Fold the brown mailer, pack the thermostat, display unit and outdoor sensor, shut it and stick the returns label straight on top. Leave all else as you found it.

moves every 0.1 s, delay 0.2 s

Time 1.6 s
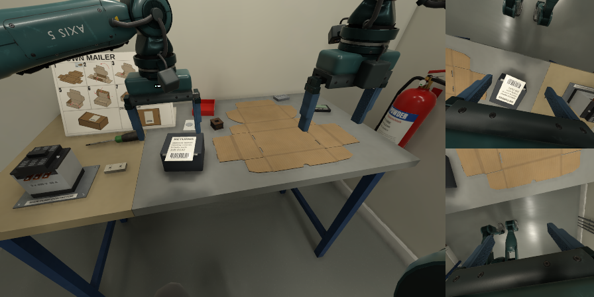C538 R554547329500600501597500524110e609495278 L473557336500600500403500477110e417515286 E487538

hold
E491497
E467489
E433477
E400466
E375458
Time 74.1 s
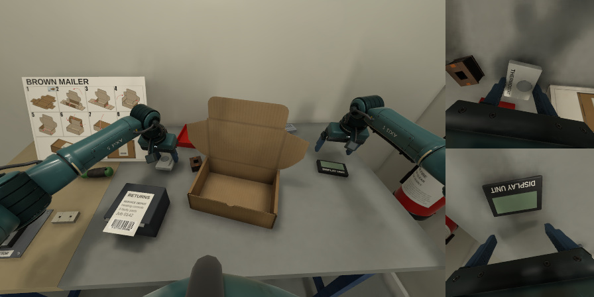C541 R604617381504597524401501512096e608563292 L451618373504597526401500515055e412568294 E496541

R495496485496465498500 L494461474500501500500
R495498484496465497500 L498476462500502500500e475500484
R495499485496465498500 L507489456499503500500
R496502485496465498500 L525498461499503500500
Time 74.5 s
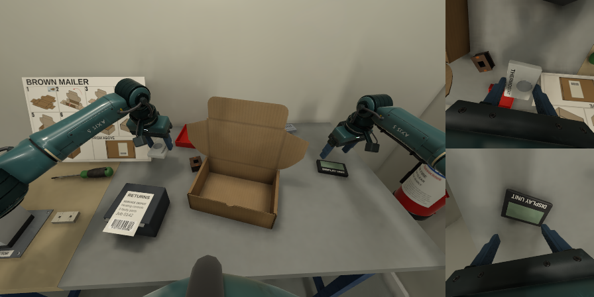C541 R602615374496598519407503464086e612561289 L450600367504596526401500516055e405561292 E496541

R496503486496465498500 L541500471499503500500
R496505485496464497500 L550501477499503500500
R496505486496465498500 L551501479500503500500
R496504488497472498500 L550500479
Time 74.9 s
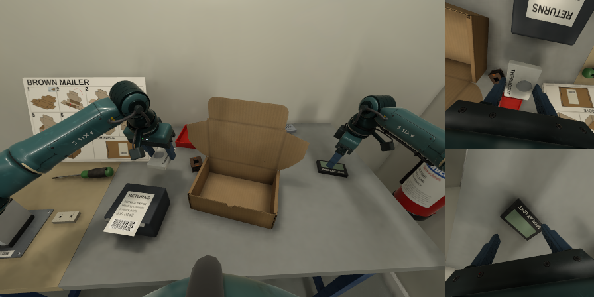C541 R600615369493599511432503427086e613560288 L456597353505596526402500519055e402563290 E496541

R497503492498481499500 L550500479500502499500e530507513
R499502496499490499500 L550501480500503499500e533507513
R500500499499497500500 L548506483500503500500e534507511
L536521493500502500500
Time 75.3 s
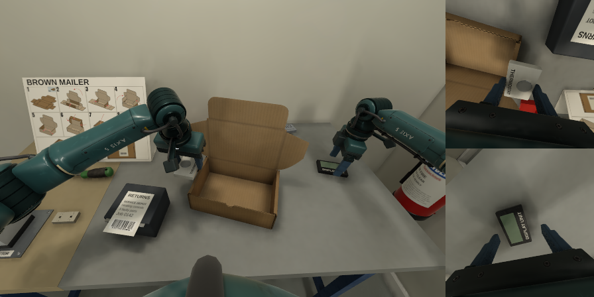C541 R599617363493600502473501404086e614560288 L480597343506597525403500523055e413565295 E496541

L523538503
L511545507
L504542506500501499500
L501534503
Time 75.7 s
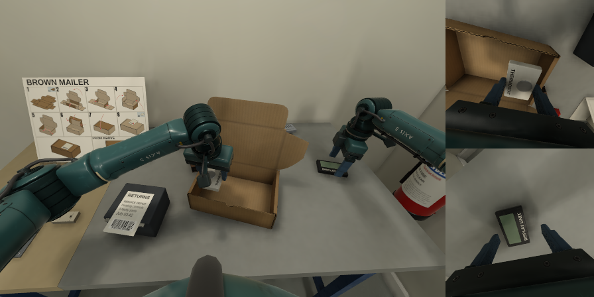C541 R599617363493600501476500403086e614560288 L495605340506597525403500526055e424569298 E496541

L499525502
L499516500
L499510500500500501510
L500505500500500501508e502505498
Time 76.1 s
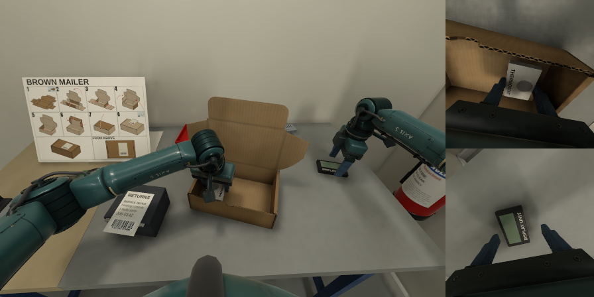C541 R599617363493600501476500403086e614560288 L497620341507597525404501527055e425575296 E496541

L501502500500500500500
hold
R500500500
hold
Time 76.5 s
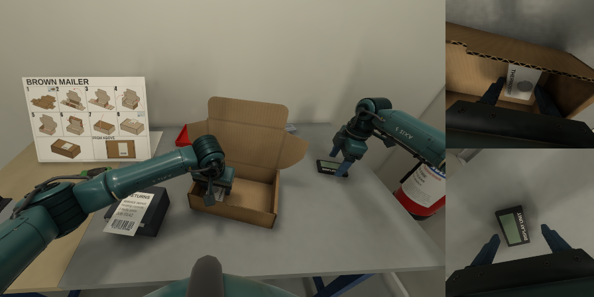C541 R598617363493600501476500403086e614560288 L497623341507597525404500527063e426577295 E496541

hold
R502499505
R503499509
R502507508
R500515503
R499516500
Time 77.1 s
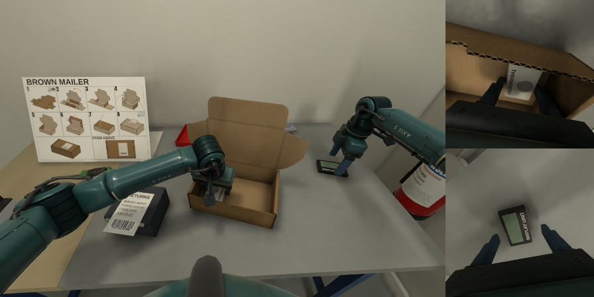C541 R599617365493600501476500403086e612560290 L497623341507597525404500526063e426577295 E496541

R499512500
R500506500
hold
hold
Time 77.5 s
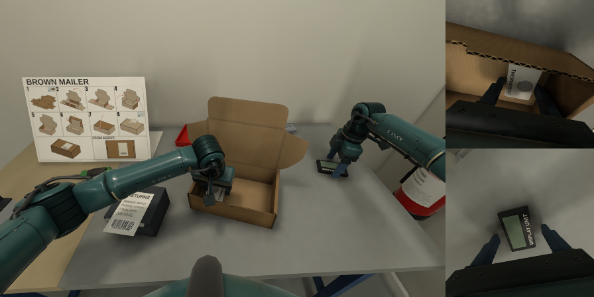C541 R599622366493600501476499403086e610562290 L497623341507597525404500526063e426577295 E496541

R500500500500500500467
hold
hold
hold
hold
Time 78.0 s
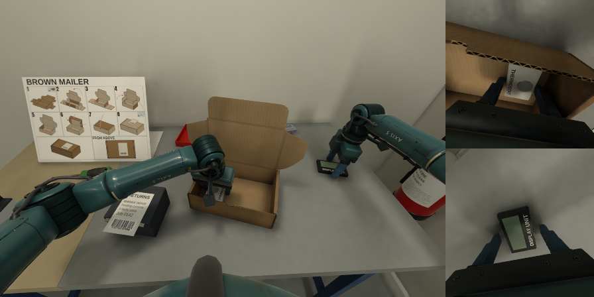C541 R599623366493600501476500403076e610562290 L497623341507597525404500526063e426577295 E496541

hold
hold
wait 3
R499487499 L499488497
R497472498 L498476494
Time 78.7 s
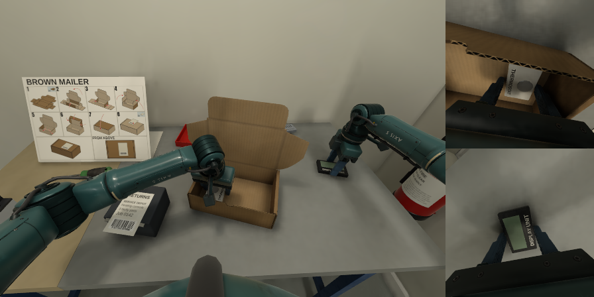C541 R599623366493600501476500403057e610562290 L497623341507597525404500526063e426577295 E496541

R494456496 L497462491
R490449491 L495455488499498500487
R484453479498501499500 L487456490498492498500
R478463466496502499500 L479464493496484495500e486493498
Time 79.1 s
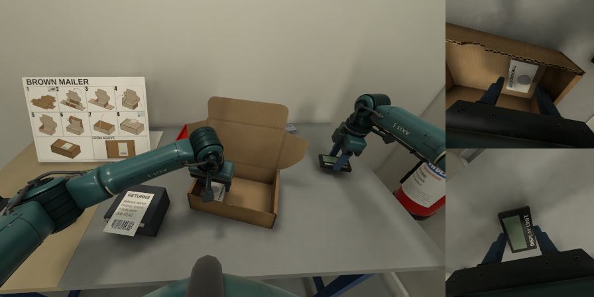C541 R598613365493600502476500403057e613559290 L496614339507597525404500527063e424573296 E496541

R473472459495502499500 L470477498494475493500e478495494
R471477455495503499500 L465489502492469492500e472493492
R469482454495503499500 L462495504491467491500
R467485455 L462495504492466490500
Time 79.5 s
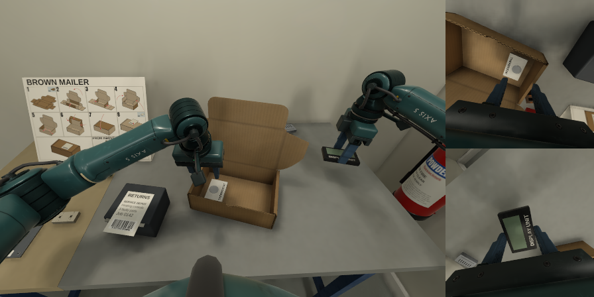C541 R589596353495600498473497404057e619554284 L488599336508597522400507505050e418569296 E496541

R462492458499500501500 L462495504492466491500
R457500461502500502500 L462495504492467491500
R452505465504499503500 L462496504492467491500
R450507469504499503500 L462496503492467491500
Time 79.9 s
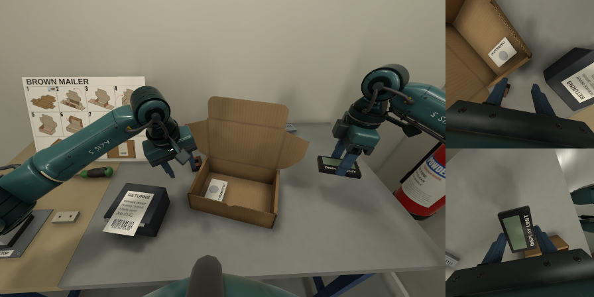C541 R575590334496600495471494404057e623552279 L472596338513598515412518456050e406568290 E496541

R447507479503499502500 L462495504492466491500
R444507491502499502500 L464496504492468491500
R443506504501499501500e464511538 L471497504493474493500
R444506512 L480498502495482495500e492503490
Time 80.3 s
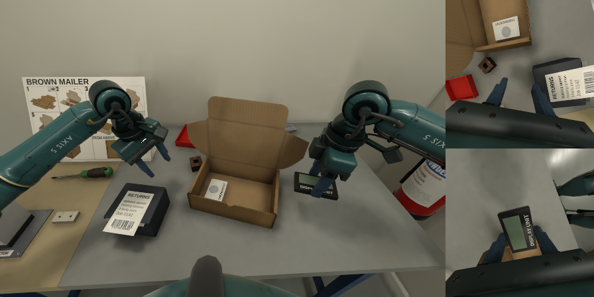C541 R555592322493600501472499404057e620556282 L456594339520597511447521418050e396569283 E496541

R444505515 L490498501498491498500
R446508515500500500500 L496500500
R455520513
R467534509 L500500500500500500500
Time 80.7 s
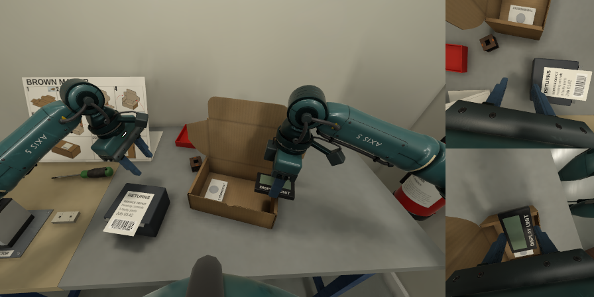C541 R531595325493600502473500404057e602560298 L447593340525596511474517405050e392570278 E496541

R483544505
R495546502
R500540500
R501530500
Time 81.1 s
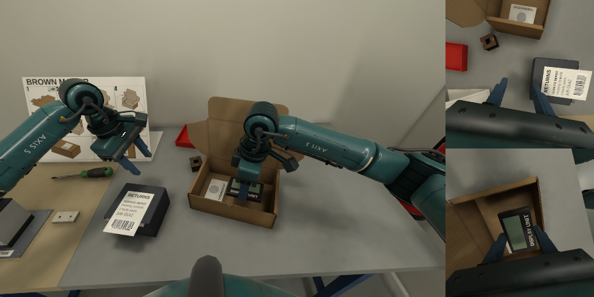C541 R516607329493600502473500404057e590566303 L446593340525596511474517405050e392570278 E496541

R501520500
R501512500500500500510
R501506499500500499508
hold
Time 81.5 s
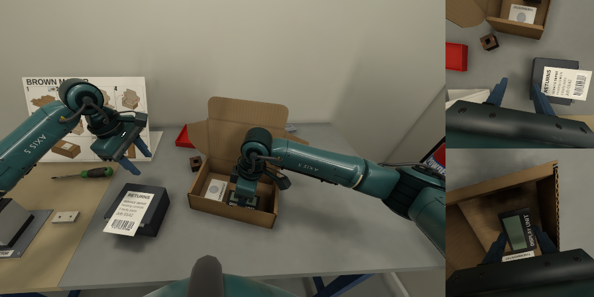C541 R516620329493600502473500404057e590572301 L446593340525596511474517405050e392570278 E496541

R500500500500500500500
hold
hold
hold
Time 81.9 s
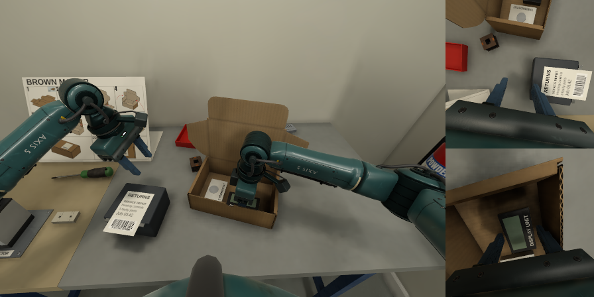C541 R516622329493600502473500404067e590572300 L446593340525596511474517405050e392570278 E496541

hold
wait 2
R500486500
R500471500
R500456501
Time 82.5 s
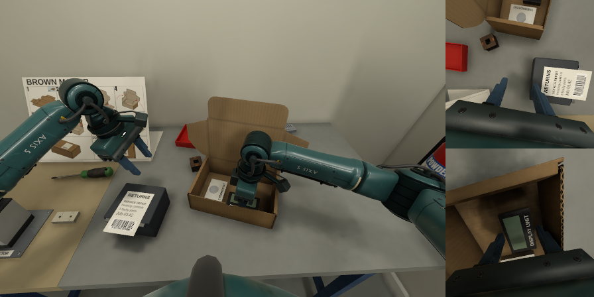C541 R516622329493600502473500404065e590572300 L446593340525596511474517405050e392570278 E496541

R502450500
R516454496503500498500
R532466491507499496500e527475494
R545482487510499494500e540475484
